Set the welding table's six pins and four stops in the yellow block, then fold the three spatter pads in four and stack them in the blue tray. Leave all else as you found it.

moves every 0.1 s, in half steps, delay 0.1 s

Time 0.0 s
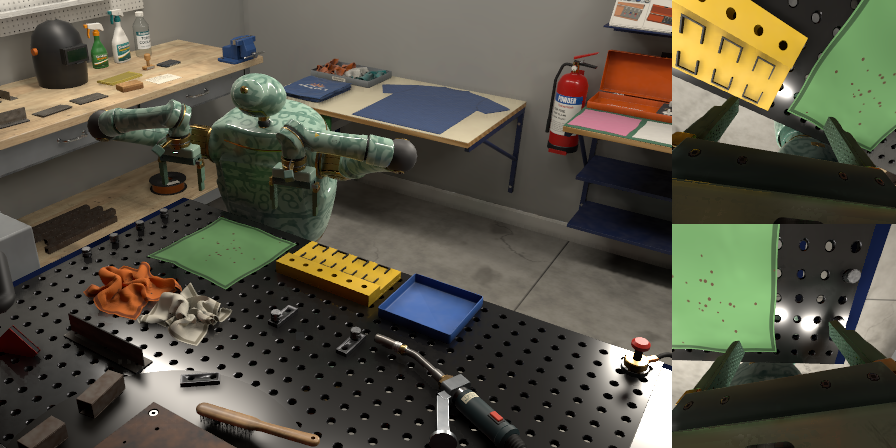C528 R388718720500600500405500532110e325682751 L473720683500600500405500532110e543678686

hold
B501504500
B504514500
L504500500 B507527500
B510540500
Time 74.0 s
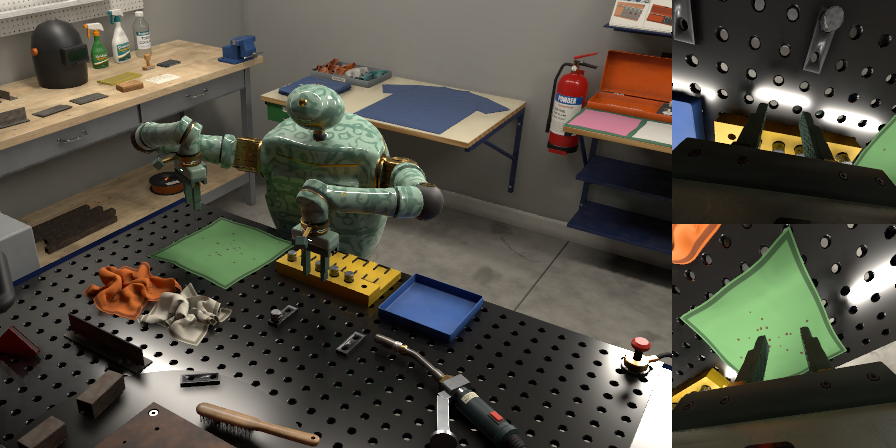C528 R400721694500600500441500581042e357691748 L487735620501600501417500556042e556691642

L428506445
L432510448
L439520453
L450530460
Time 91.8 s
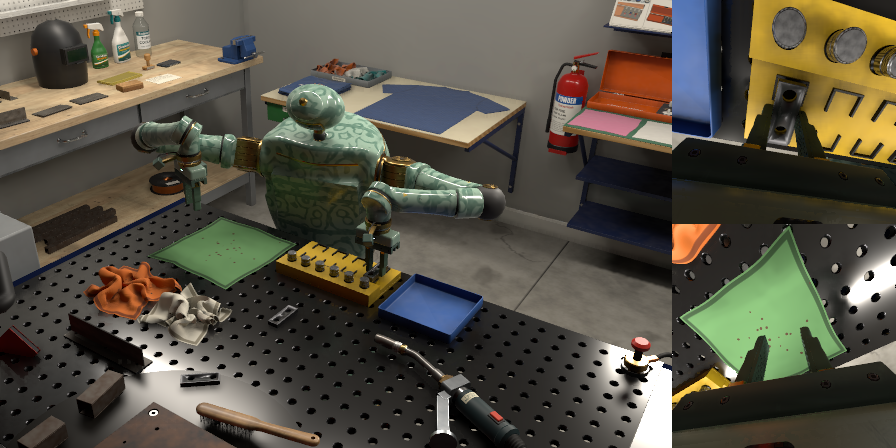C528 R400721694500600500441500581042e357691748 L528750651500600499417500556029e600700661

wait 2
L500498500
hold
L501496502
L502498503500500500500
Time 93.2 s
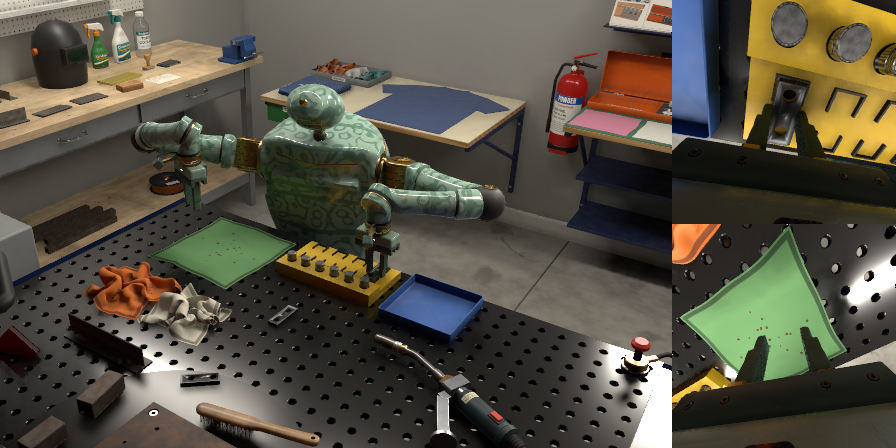C528 R400721694500600500441500581042e357691748 L529751651500600500417500556029e600701660

hold
hold
L500498500500500500500
hold
hold
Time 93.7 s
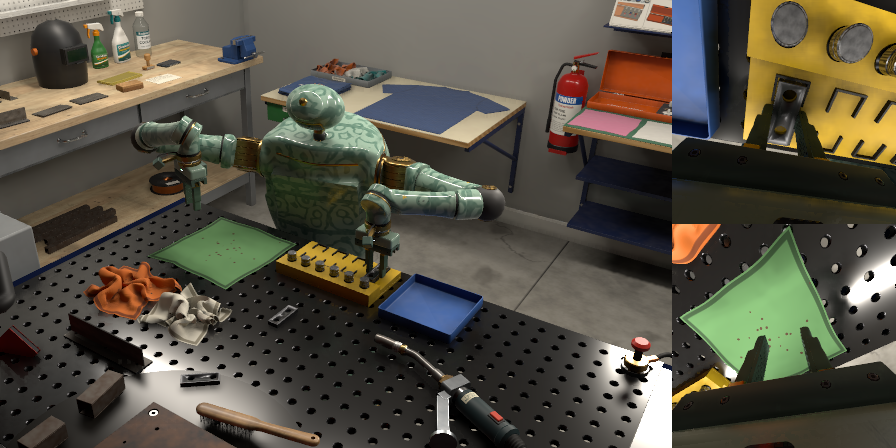C528 R400721694500600500441500581042e357691748 L529751651501600501417500556029e600701660

hold
hold
L501500502500500500515
hold
hold
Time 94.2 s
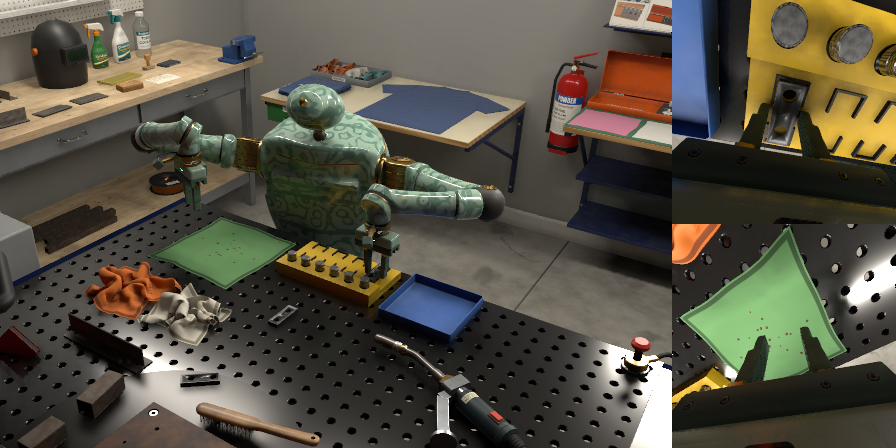C528 R400721694500600500441500581042e357691748 L529751651501600501417500556044e600701660

hold
L500490500
L501476502
L498456501
L496438500
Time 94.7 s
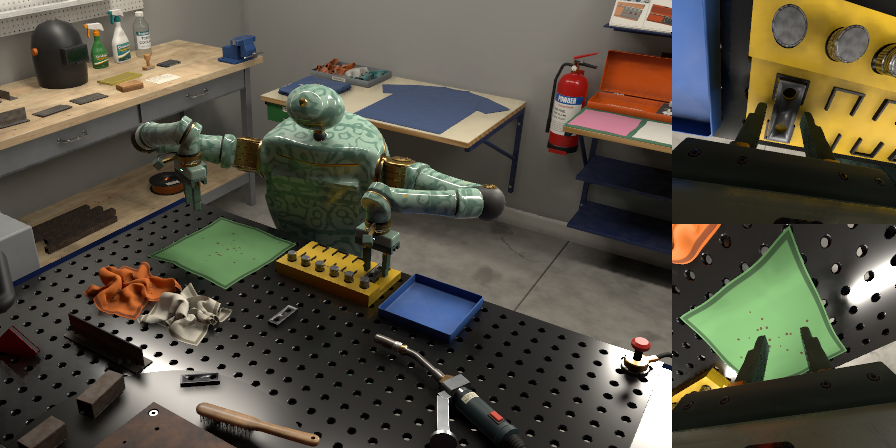C528 R400721694500600500441500581042e357691748 L529749651501600500417500556044e600700660

L480436486
L454454467
L434476451500500500500
L425492445
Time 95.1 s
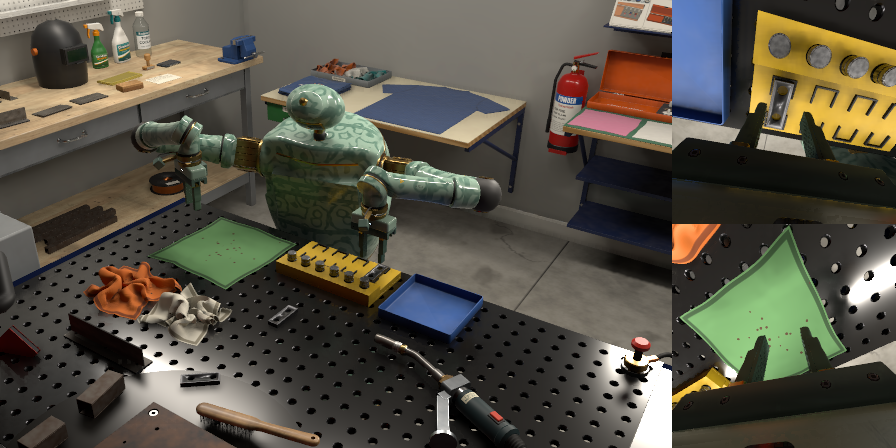C528 R400721695500600500441500581042e357691748 L524737648500600501417500556044e594693657

L422500444
L422502444
L421504442
L421506442
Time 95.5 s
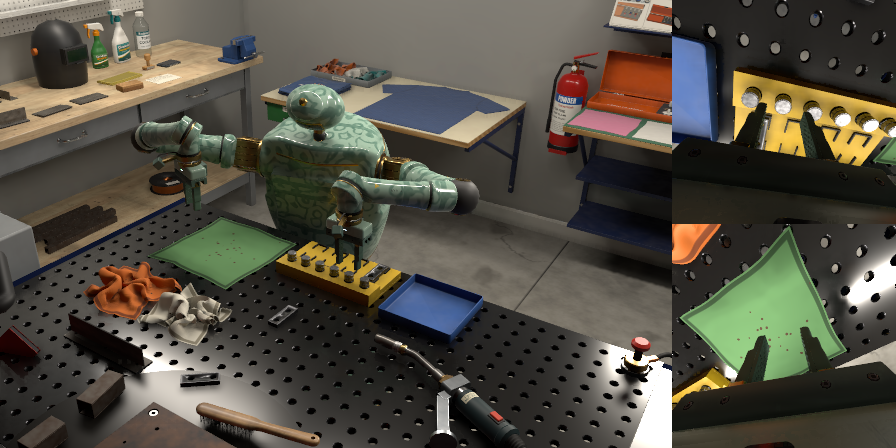C528 R400721694500600500441500581042e357691748 L508736636501600501417500556044e578691648

L422512444
L422518444
L422522444
L422526447
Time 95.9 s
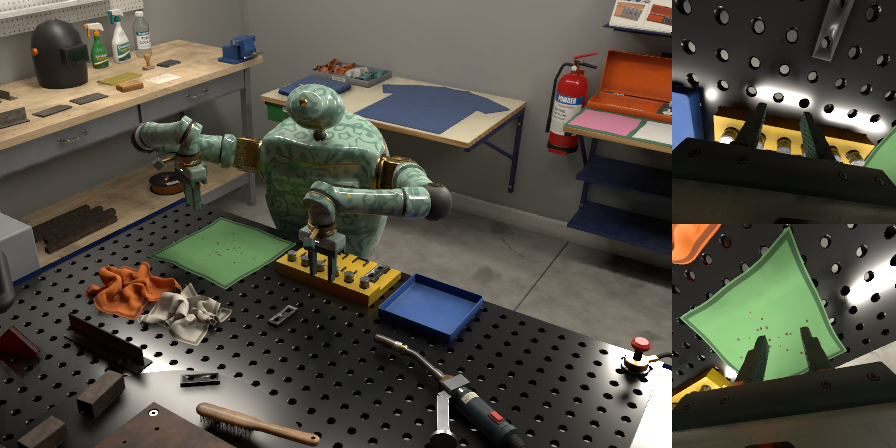C528 R400721694500600500441500581042e357691748 L491739623501600501417500556044e559692642

L426528451
L433526454
L444520461
L457516470
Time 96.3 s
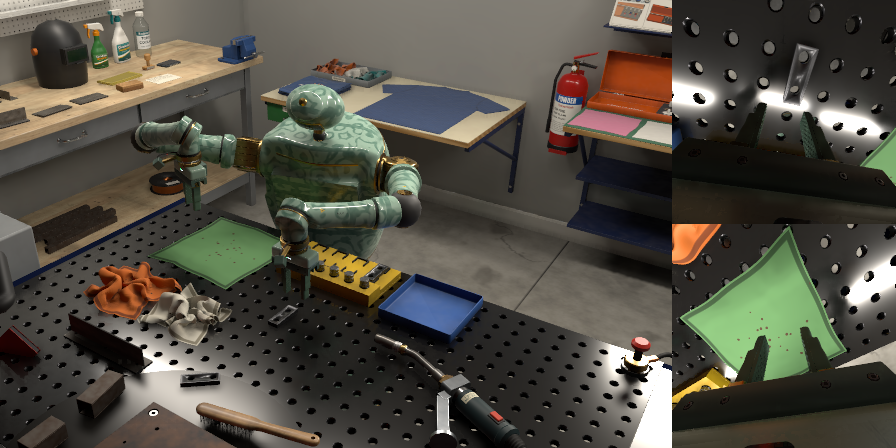C528 R400721694500600500441500581042e357691748 L475744613501600501417500556044e541696641

L475510482
L490504492
hold
hold
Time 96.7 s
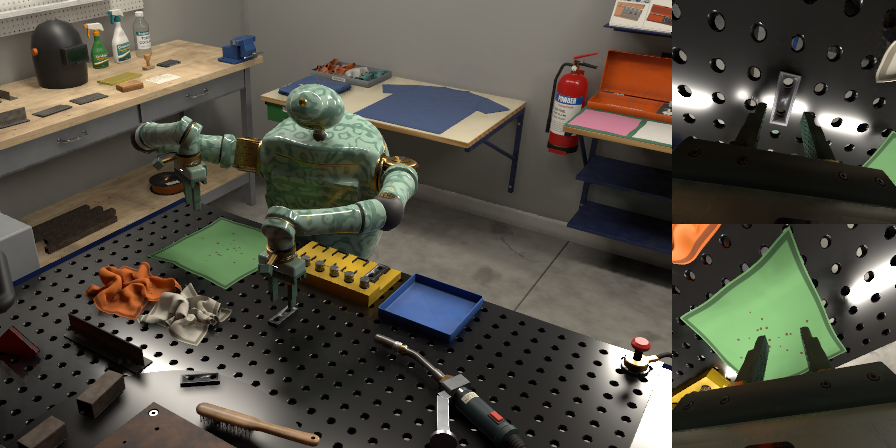C528 R400721694500600500441500581042e357691748 L469746608501600501417500556044e532698642

hold
L500508500
L500516500
L500522500
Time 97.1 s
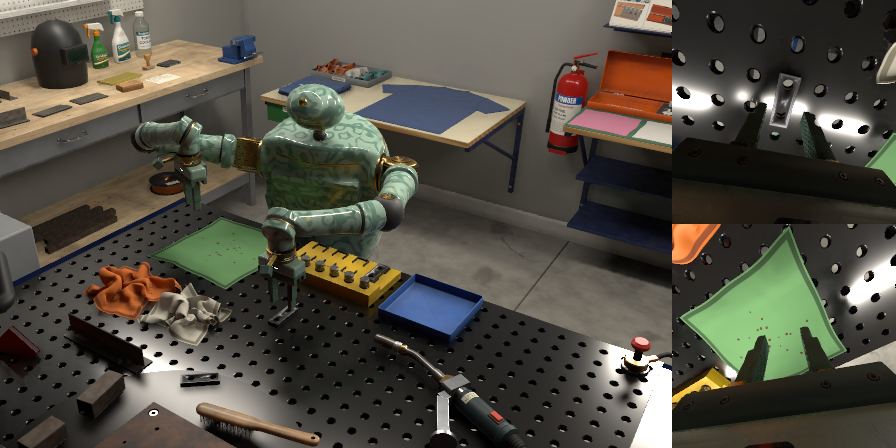C528 R400721694500600500441500581042e357691748 L469748608501600500417501556044e532699642

L500526500499500503500
L500530500
L500530500
L500524500
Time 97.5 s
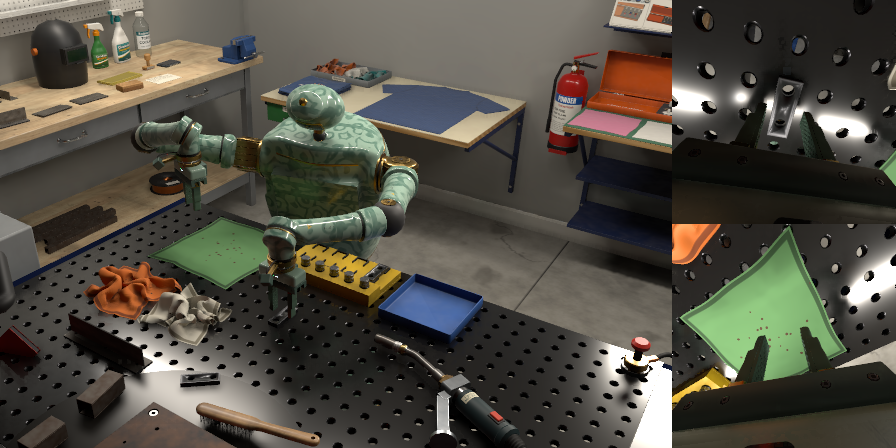C528 R400721694500600500441500581042e357691748 L469754608500600500417500556044e533702641

L501518502
hold
hold
hold
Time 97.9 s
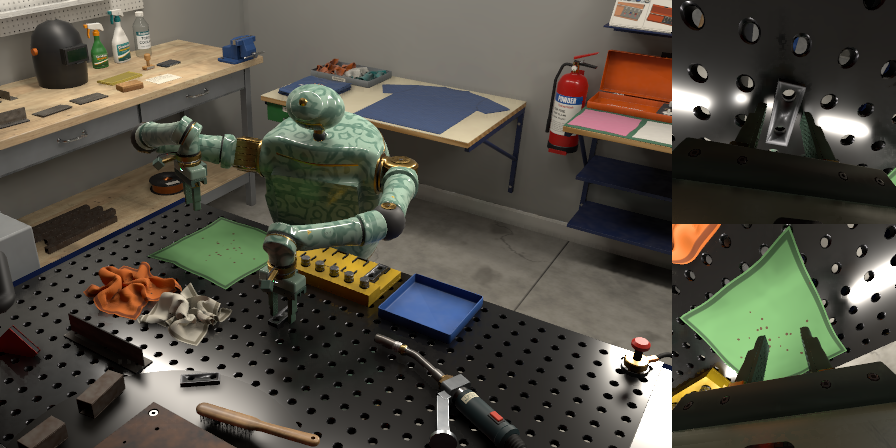C528 R400721694500600500441500581042e357691748 L469757608500600500417500556044e533705641

L500498500500500500471
hold
hold
L501500502
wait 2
L501486502
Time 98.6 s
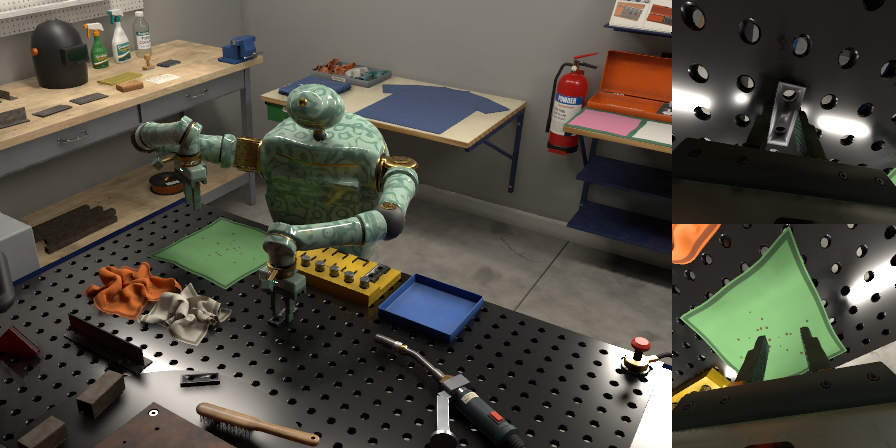C528 R400721694500600500441500581042e357691748 L469757608500600500417500556029e533705641

L501472502
L507454508
L516444519
L532448534
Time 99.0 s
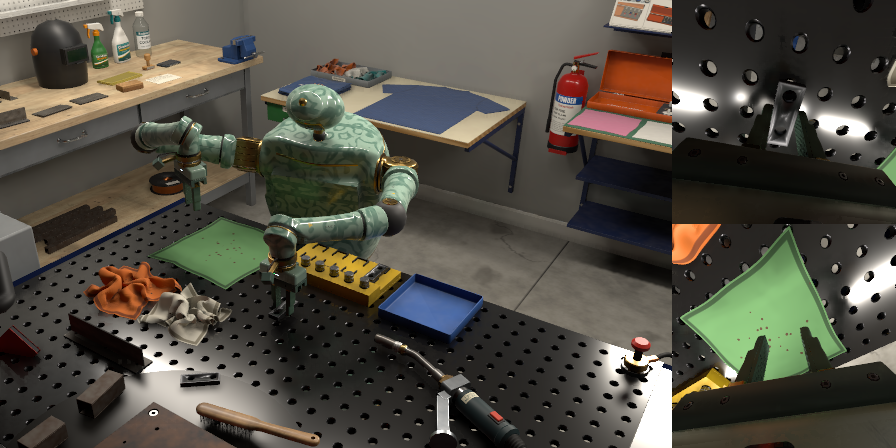C528 R400721694500600500441500581042e357691748 L470751609500600500417500556029e534702641

L543460549e558478496
L550464556
L550466556
L553466557501500497500
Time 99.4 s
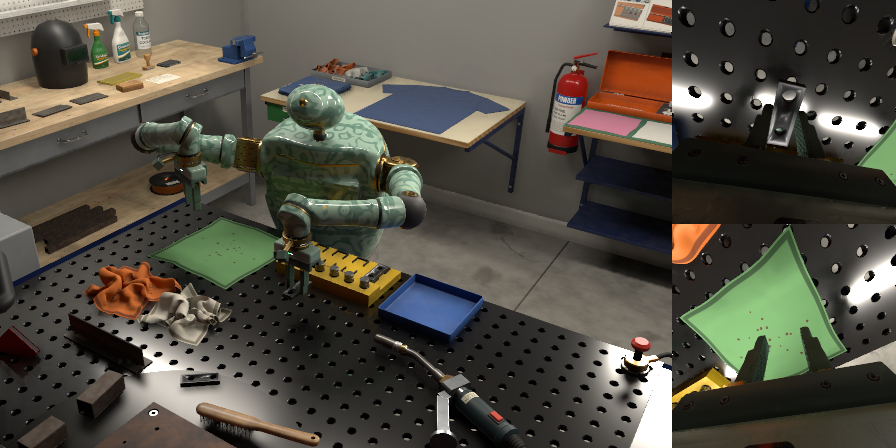C528 R400721694500600500441500581042e357691748 L479742619499600499417500556029e546696641

L553470557
L552478560
L551486563
L551492563
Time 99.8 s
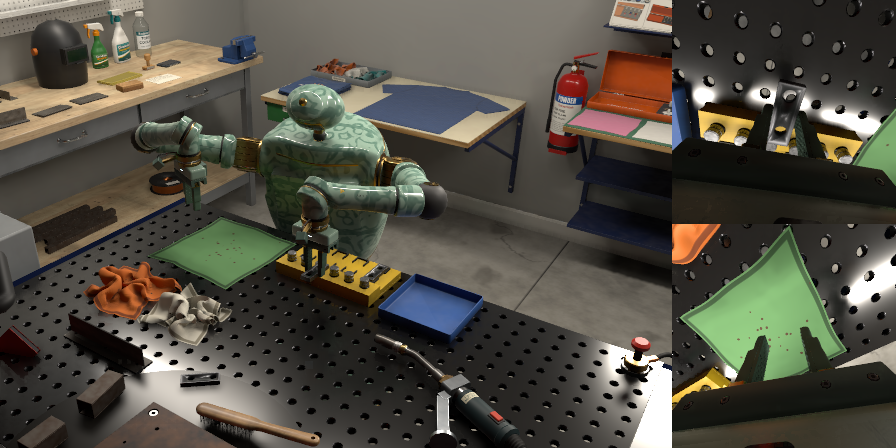C528 R400721694500600500441500581042e357691748 L490737631500600499417501556029e559691643

L552496564
L554498563
L553498562e552500518
L552498564
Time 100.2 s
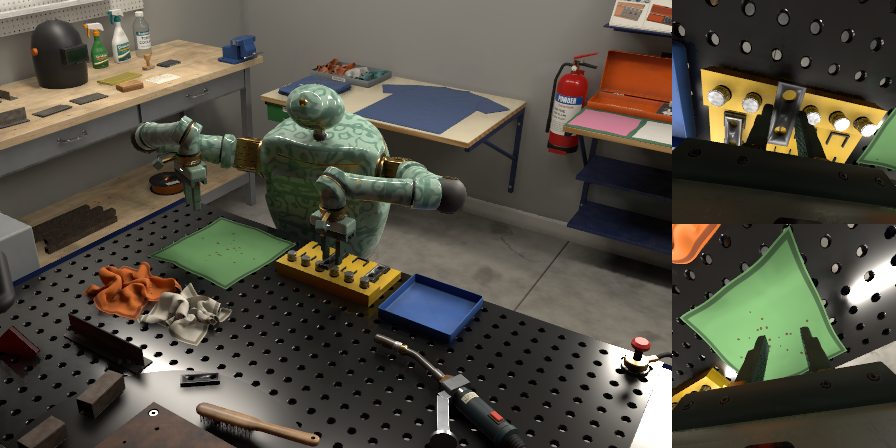C528 R400721694500600500441500581042e357691748 L501737644500600499417500556029e571688646

L552500564
L551506563
L548514557
L532532539
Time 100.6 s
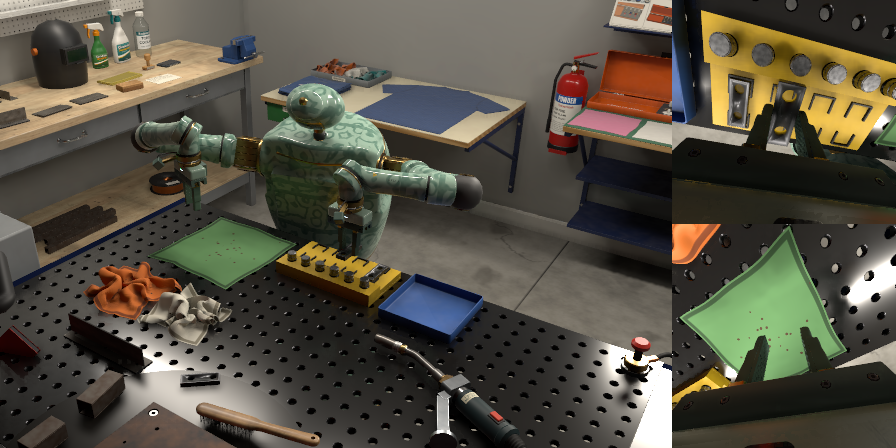C528 R400721694500600500441500581042e357691748 L511738657500600499417500556029e582688651

L517548520
L505548509
L502534503
L501516502
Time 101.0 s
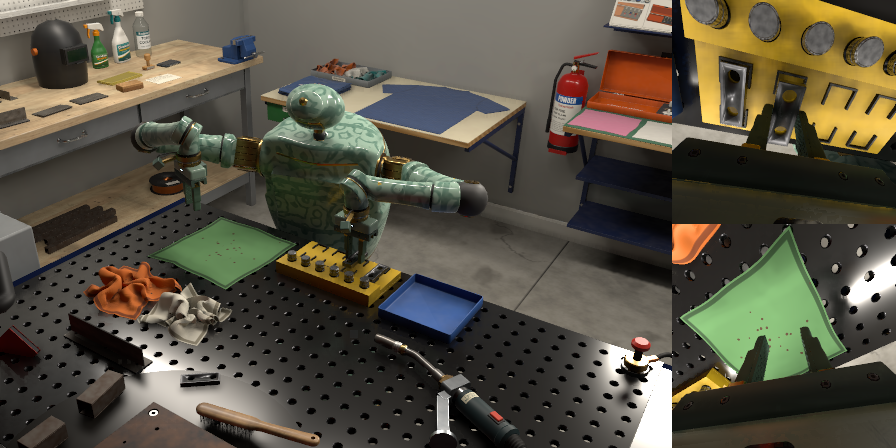C528 R400721694500600500441500581042e357691748 L515747661500600500417500556029e586693652

hold
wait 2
L500498500
L499500498502500499500
L497502499
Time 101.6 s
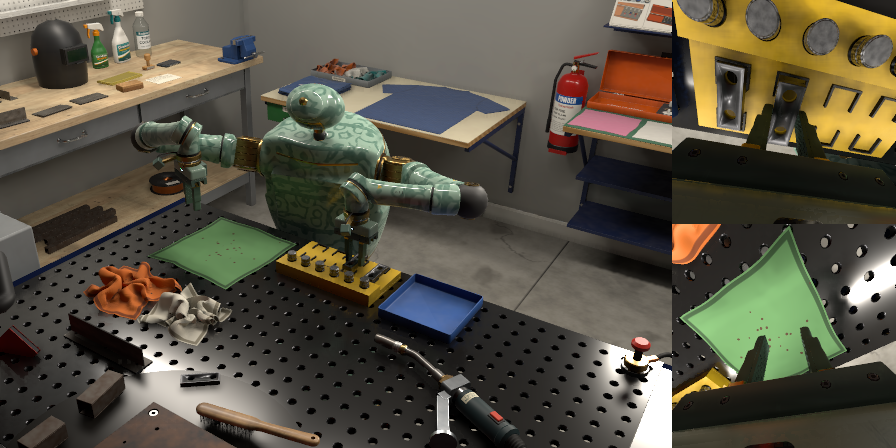C528 R400721694500600500441500581042e357691748 L515748661500600500417500556029e586695651

L498502501
L501502502
L501502502
L500502500
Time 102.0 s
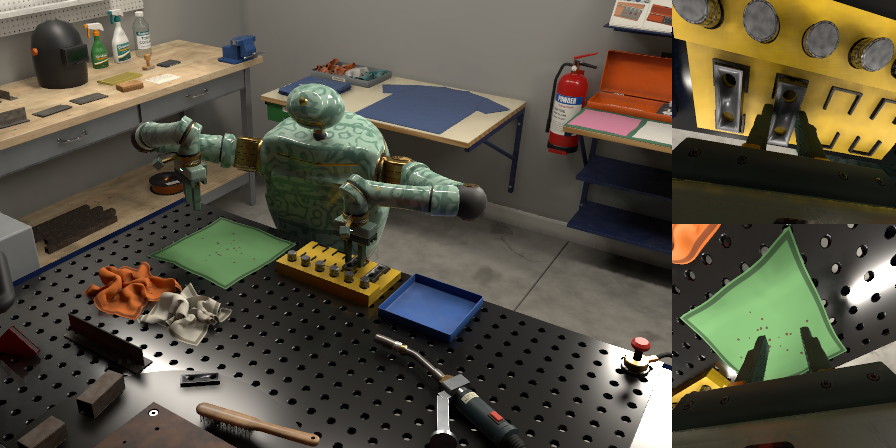C528 R400721694500600500441500581042e357691748 L514749661501600501417500556029e586695651

L500502500
L501504502
L501504502
L501504502
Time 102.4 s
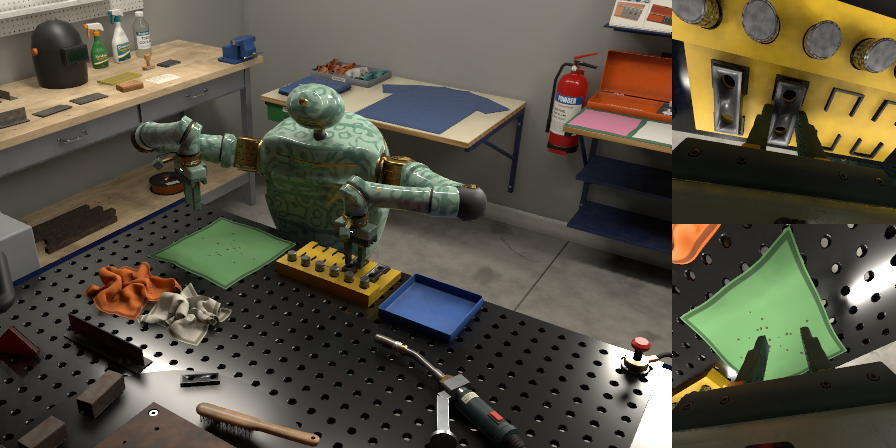C528 R400721694500600500441500581042e357691748 L514750661500600501417500556029e586696651

hold
L500502500
L500502500
hold
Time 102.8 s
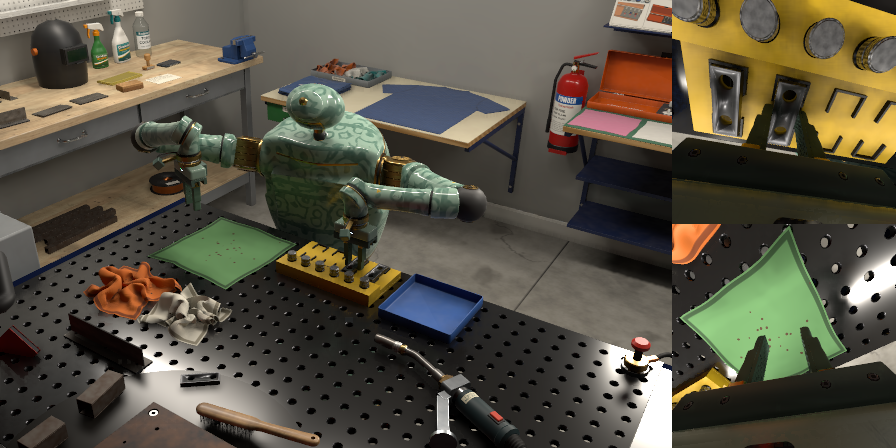C528 R400721694500600500441500581042e357691748 L514751661500600500417500556029e586697651

L501502502
hold
hold
L500498500500500500500
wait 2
L501498502
L501500502500500500515
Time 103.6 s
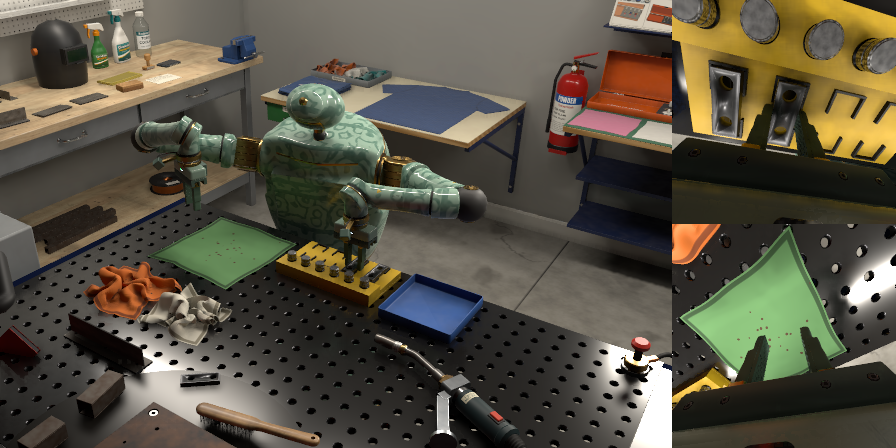C528 R400721694500600500441500581042e357691748 L514751660500600500417500556029e586697651

hold
hold
hold
hold
L501488502
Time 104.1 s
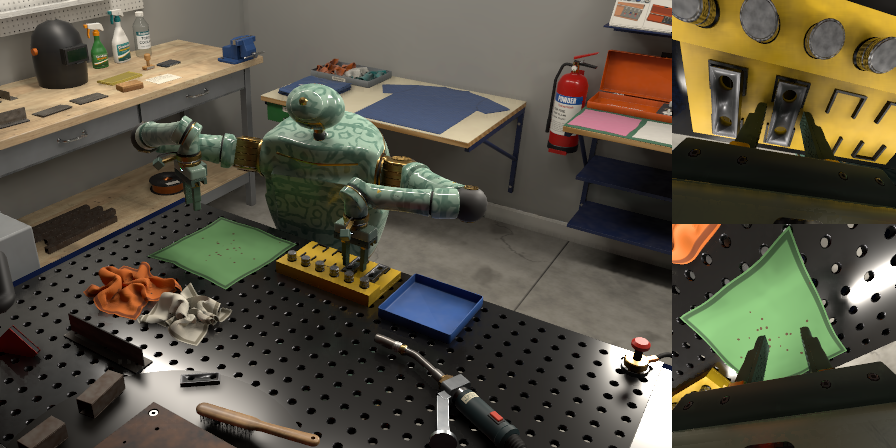C528 R400721694500600500441500581042e357691748 L514751660500600500417500556044e586697651

L501472502502500499500
L498454501
L496438498
L488440484
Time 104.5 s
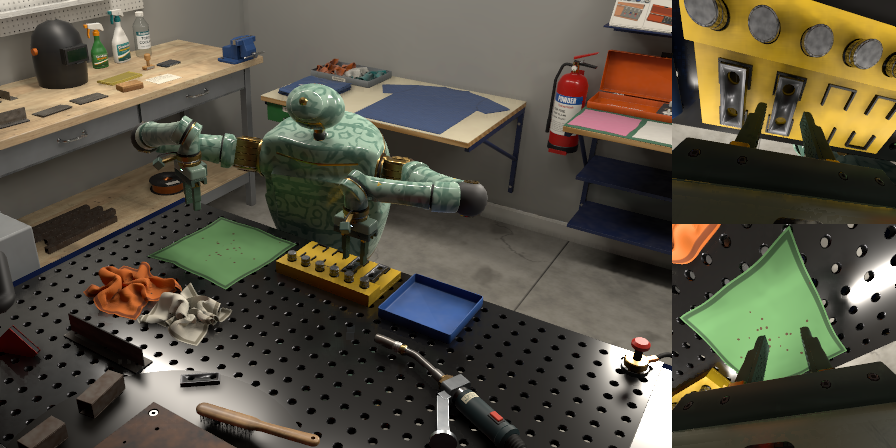C528 R400721694500600500441500581042e357691748 L514744660500600501417500556044e586693651

L475452466
L471470459
L476482463
L486490476497500499500
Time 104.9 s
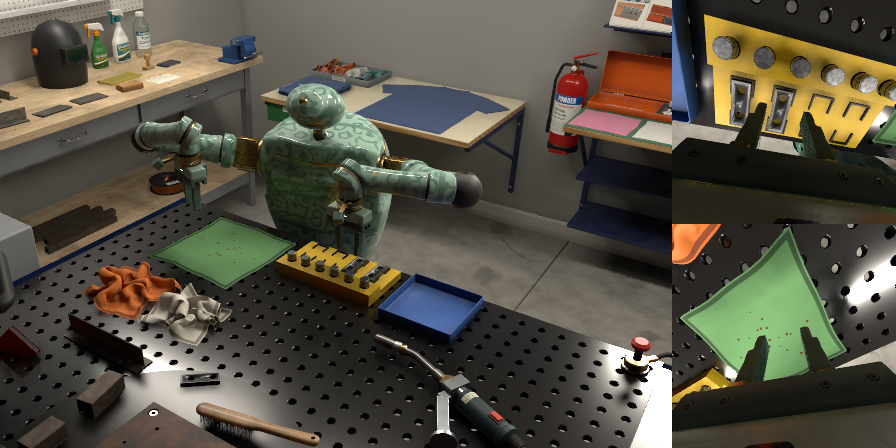C528 R400721694500600500441500581042e357691748 L509735653500600501417500556044e582687651

hold
hold
hold
hold
R501496502 L499498503
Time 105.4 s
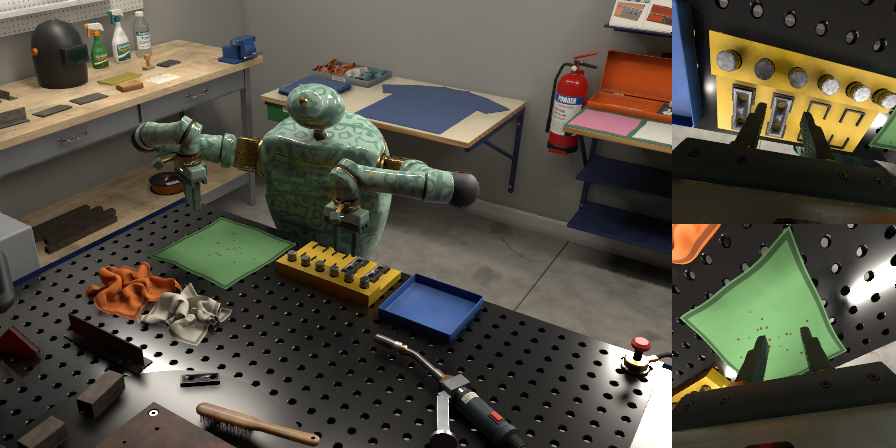C528 R400721694500600500441500581042e357691748 L508735651501600500417501556044e580686650

R502486503e502488503 L499486503e502480508
R502470503498500501500e504474507 L501470502e505454516
R500454504e507462508 L502454503498500501500e503440521
R500450504e507456508 L500450504e503438521
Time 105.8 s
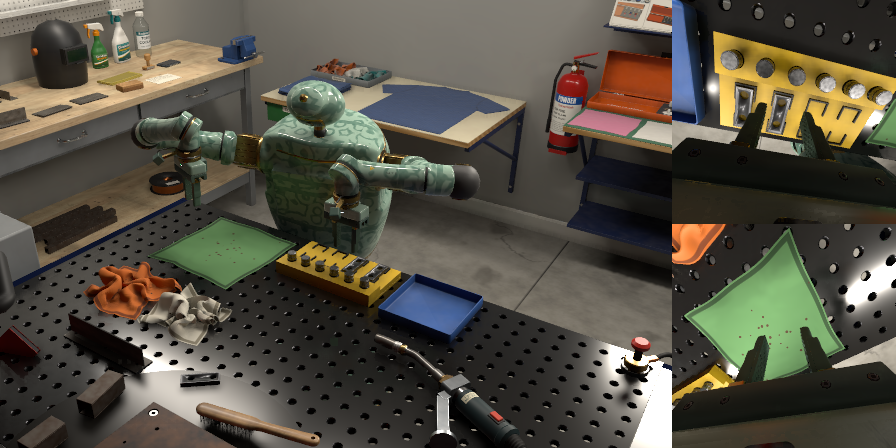C528 R400717695500600499441500581042e358688749 L508730651501600500417500556044e580681652

R501452502e509452507 L501450502e502438522
R500460500e507458508 L501458502e501448518
R500462500e507460508 L500462500e499454514
R500460500e507458508 L500462500e499454514
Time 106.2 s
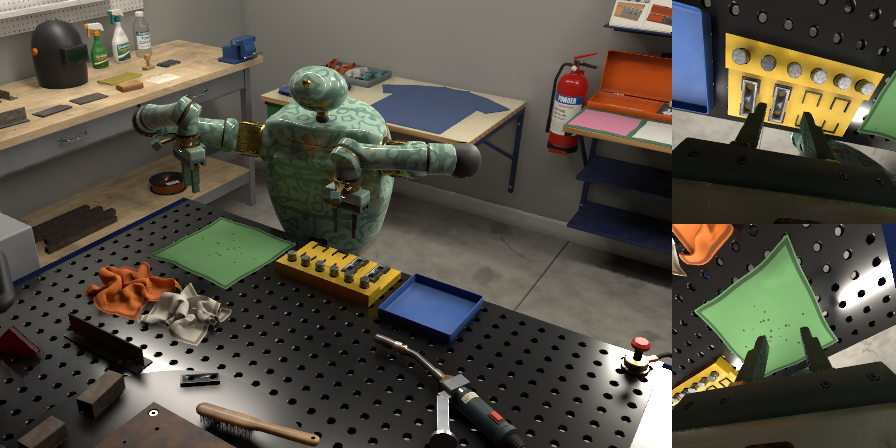C528 R400707695500600499441500581042e359678750 L508720652500600500417500556044e580669656

R501462502e507458508 L500462500e499454514
R500464500e507458508 L500462500e501456513
R499464498e506458506 L500464500e498456513
R499470498e506458506 L500470500e498456513
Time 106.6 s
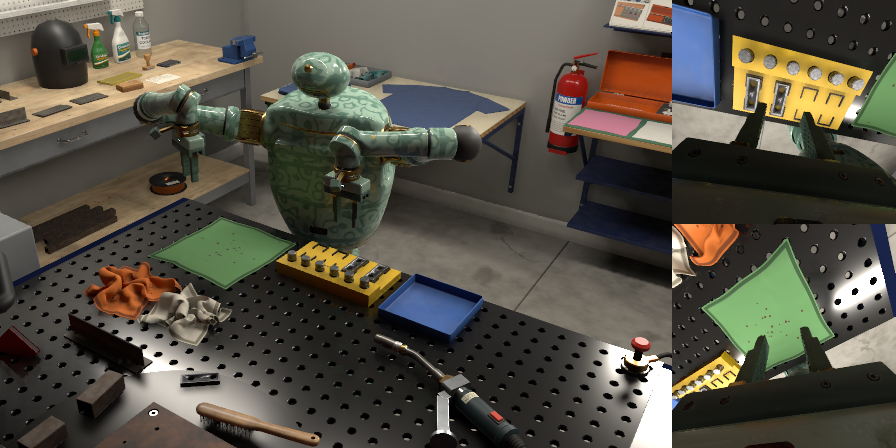C528 R400699695500600499442500581042e361669751 L508712652500600500417500556044e580659659

R500486500500500500500e503472505 L500486500500500500500e498470508
R500498500 L500498500
hold
hold
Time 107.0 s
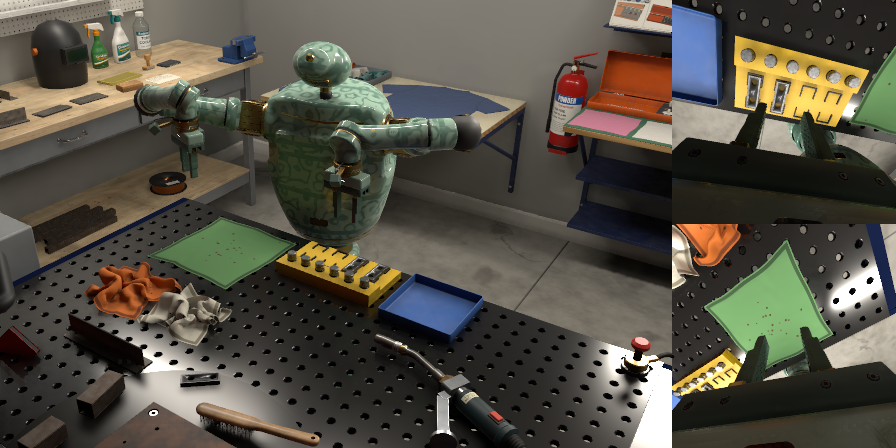C528 R400697694500600500441500581042e362663752 L508710651500600500417500556044e579653661

R501496502500500500500
L501496502500500500500
L500498500 B499501498
B498503493
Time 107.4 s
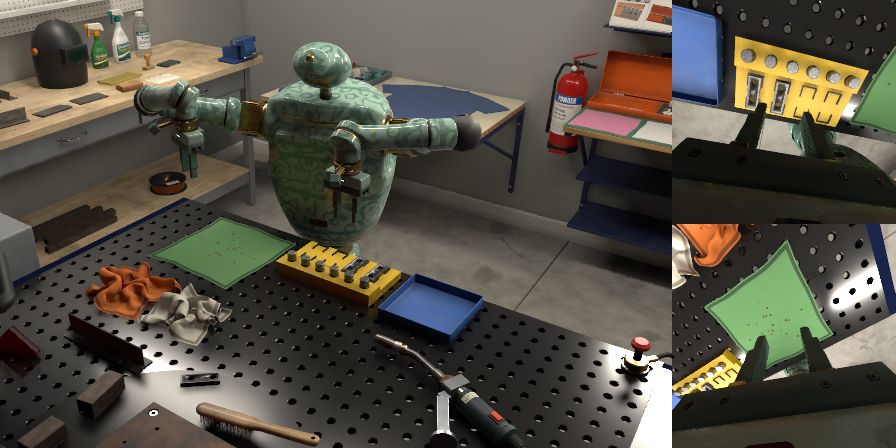C528 R400696694500600500442500581042e362663752 L508710651500600500417500556044e579653661

B497506486
B496510479
B494513472
B493516466
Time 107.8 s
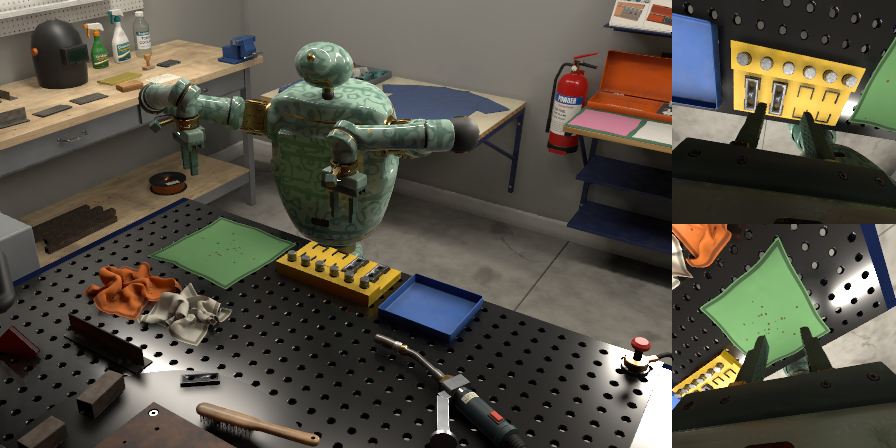C528 R400697700500600500446500584042e364663758 L506710651500600500420500560044e578653658

B492519459
B491521453
B490524447
B489527442
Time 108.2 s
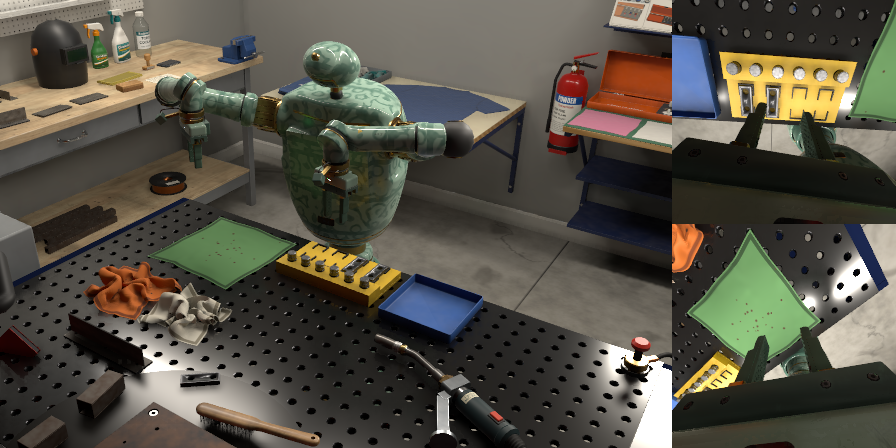C528 R401696714500600500457500590042e372663775 L500710652500600500428500570044e573653650

B488529438
R503498501 B487531433
B486533428
B486535424
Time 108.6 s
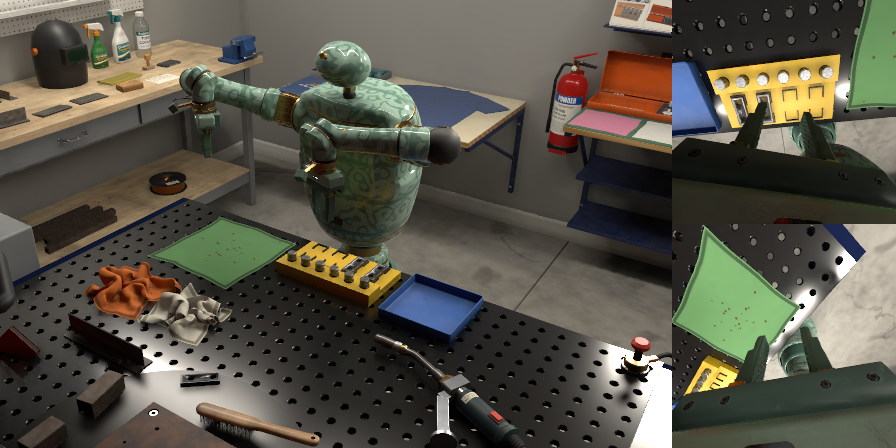C528 R407696734500600500475500597042e389663798 L492710655500600500443500582044e563653639

B486536422
B485538420
B485539418
B484539416
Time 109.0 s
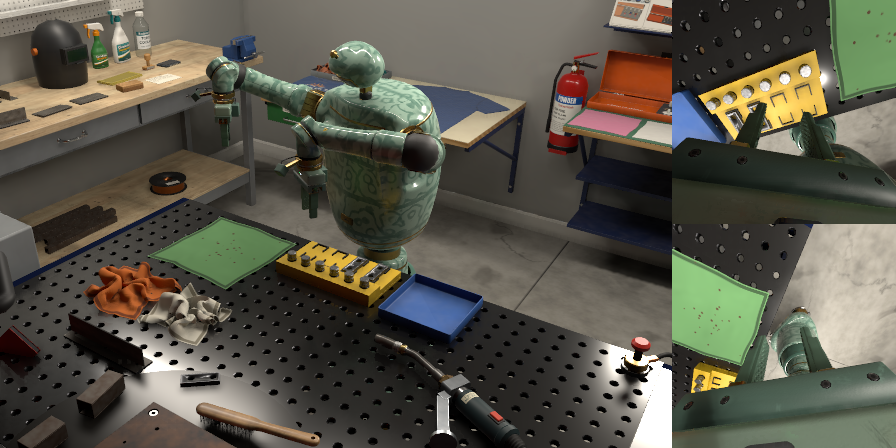C528 R418696757500600500498500600042e416663823 L483710660500600500464500593044e549653628

B484540414
B485540415
B485540414
B484539414
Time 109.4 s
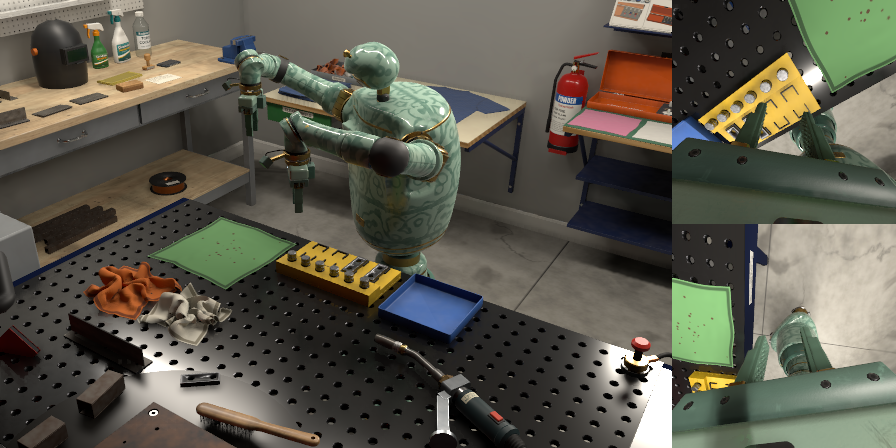C528 R437696778500600500524500597042e451663843 L474710668500600500489500599044e531653620

B484538417
B485538419
B486537421
B486536423
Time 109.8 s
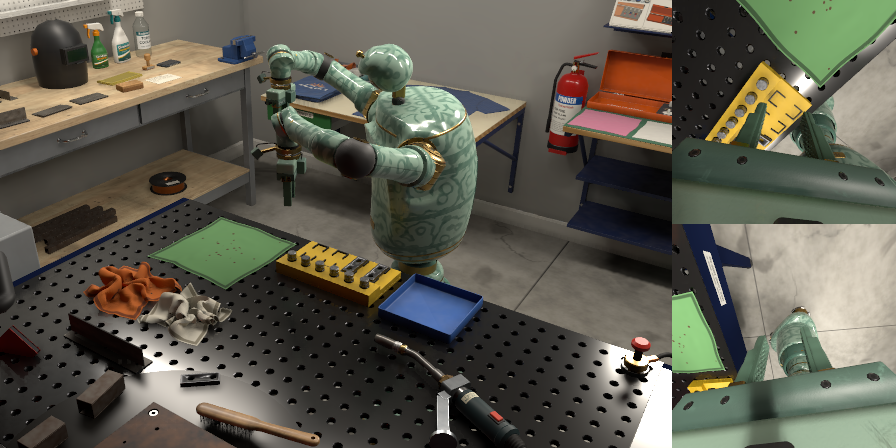C528 R459696793500600500547500588042e489663853 L469709677500600500513500599044e511653618

B486534427
B487532431
B488530436
B488528440
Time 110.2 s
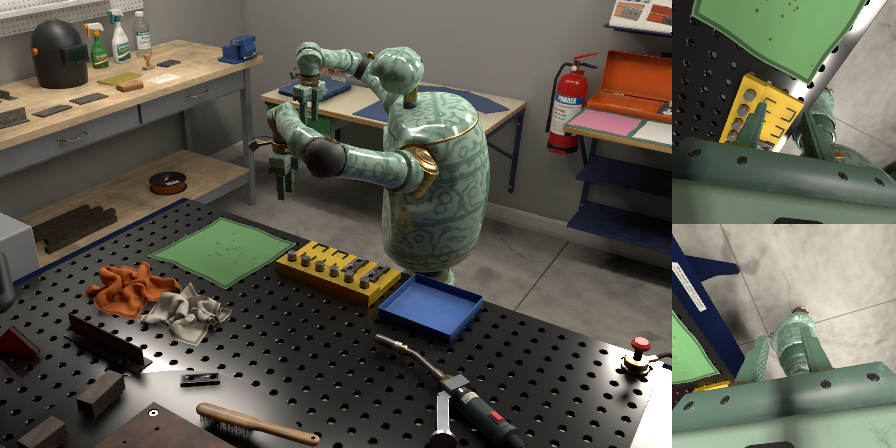C528 R481696802500600500565500576042e524663853 L466709686500600500534500594044e494653619

B489525446
B490523451
B492520456
B493517463
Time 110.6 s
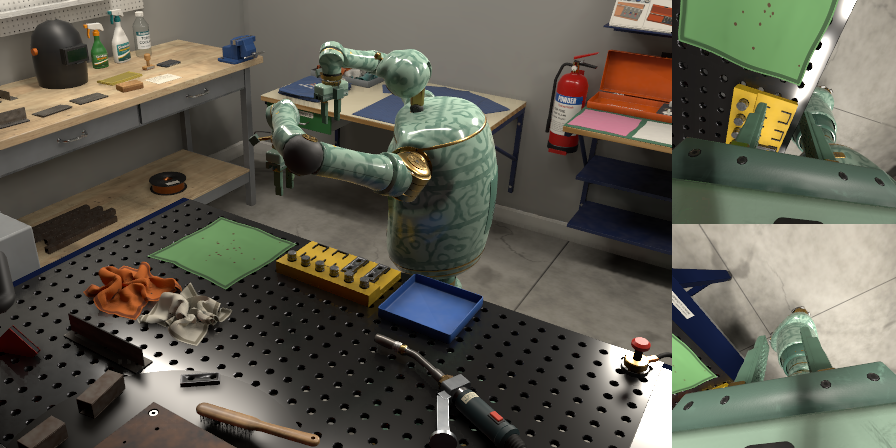C528 R498696804500600500576500565042e550663848 L465710693500600500549500587044e481653622

B494513470
B495511476
B496508483
B498504490
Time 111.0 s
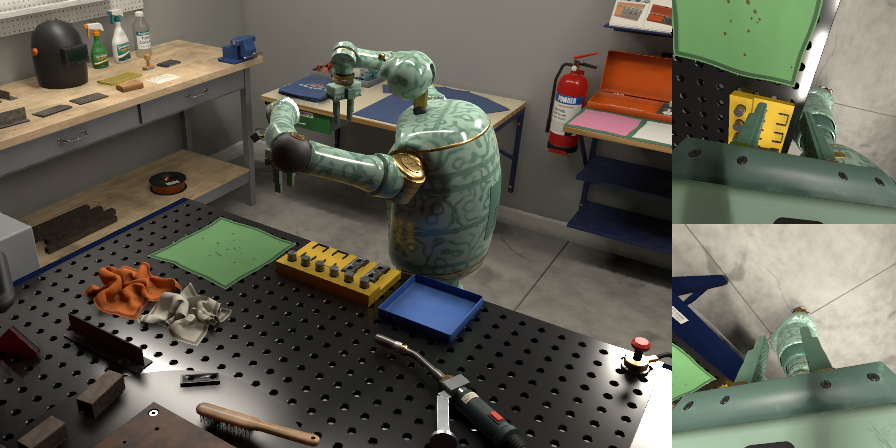C528 R508696805500600500581500559042e564663844 L464710697500600500556500583044e474653626

hold
hold
hold
hold
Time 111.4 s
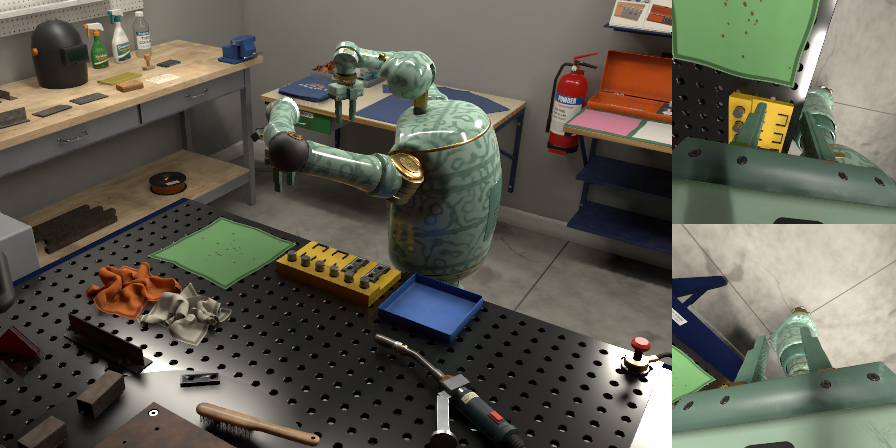C528 R509696805500600500582500558042e567663843 L464710698500600500557500582044e473653626

L497502483501498502506
L494506466501496502500
L489508446501492502500
L487510431500490504500
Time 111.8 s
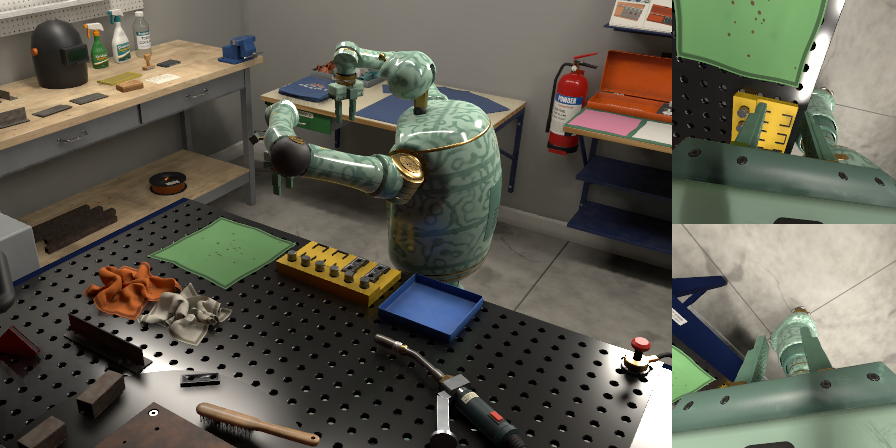C528 R509696805500600500582500558042e567663843 L463711693499600500555500584044e474654623

L484512419501488506500
L483514412501486506500
L482514408500486504500
L481514406500486504500
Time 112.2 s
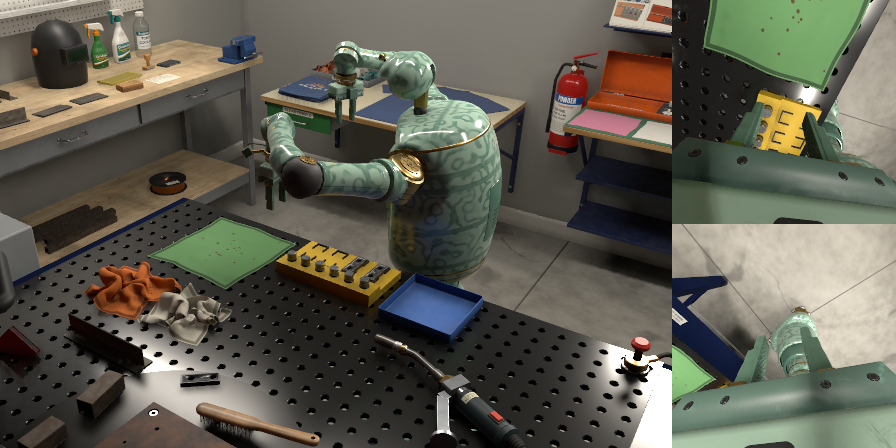C528 R509696805500600500582500558042e567663843 L460714675495600501547501588050e481660607

L480516407501486506500
L480516407501486506500
L481514406500486504500
L481514406500486504500
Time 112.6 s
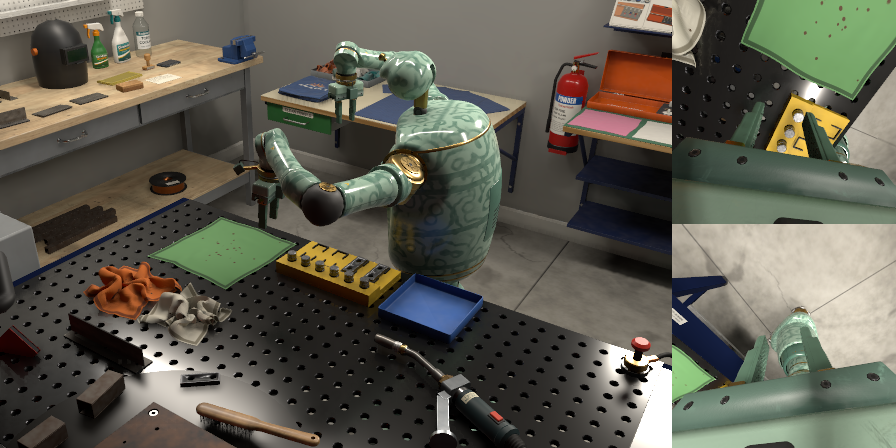C528 R509696805500600500582500558042e567663843 L455717655491600502538501593050e493670593

L480516407499486505500
L480516407499486505500
L480514405501484506500
L481514406501486506500
